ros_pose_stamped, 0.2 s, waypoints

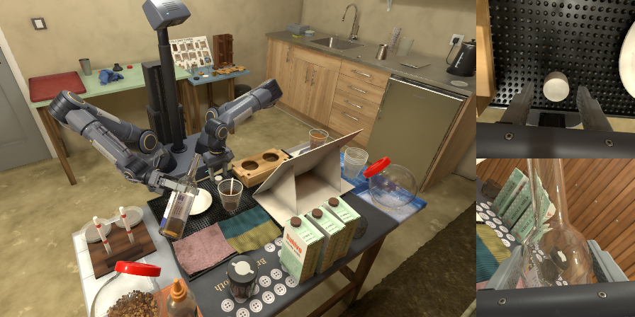R 541 -189 192, 87 49 0, 35 -62 71, 74. L 370 13 51, 0 0 -100, -1 -100 0, 51. Base. Camera 1172 -428 782, -68 46 -58, 56 83 0
right_pose: {position: {x: 0.5412, y: -0.1892, z: 0.1924}, orientation: {x: 0.565, y: 0.427, z: 0.699, w: 0.099}}
right_gripper: {position: 0.0736}
left_pose: {position: {x: 0.3701, y: 0.0132, z: 0.0507}, orientation: {x: -1.000, y: 0.007, z: 0.000, w: 0.000}}
left_gripper: {position: 0.0515}
base: {forward: 0.0000, left: 0.0000, turn_left: 0.000}

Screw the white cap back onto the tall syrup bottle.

right_pose: {position: {x: 0.5411, y: -0.1891, z: 0.1933}, orientation: {x: 0.563, y: 0.429, z: 0.699, w: 0.101}}
right_gripper: {position: 0.0636}
left_pose: {position: {x: 0.3708, y: 0.0131, z: 0.0244}, orientation: {x: -1.000, y: 0.010, z: -0.004, w: -0.002}}
left_gripper: {position: 0.0485}
base: {forward: 0.0004, left: 0.0003, turn_left: 0.001}
